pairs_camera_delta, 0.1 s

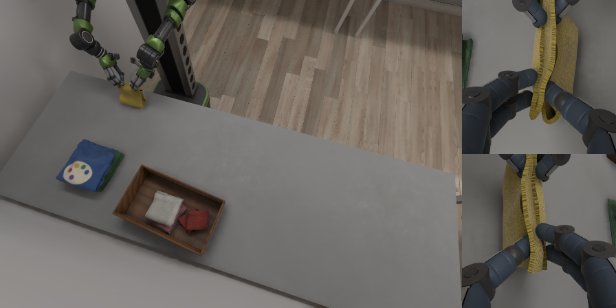R -581 -374 1137, 37 83 43, -23 53 -82, 1, tips 0 -10 147, 12 5 148, -12 11 147. L -498 -351 1129, -65 55 52, 22 -53 82, 3, tips 0 10 147, 12 -9 148, -12 -11 147. Base. Camera 1835, 1 -34 -94

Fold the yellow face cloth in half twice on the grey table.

R: position x=-5 y=+15 z=-9 rotation rx=+3.2 ry=+0.9 rz=-0.3 grip=-1 thumb thumb_x=+0 thumb_y=+15 thumb_z=-7 index index_x=+0 index_y=-12 index_z=-5 middle middle_x=+0 middle_y=-9 middle_z=-3 | L: position x=-5 y=+15 z=-8 rotation rx=+3.8 ry=+0.9 rz=-0.3 grip=-3 thumb thumb_x=+0 thumb_y=-15 thumb_z=-7 index index_x=+0 index_y=+13 index_z=-6 middle middle_x=+0 middle_y=+10 middle_z=-4 | base forward=+0 left=+0 turn_left=+0.0
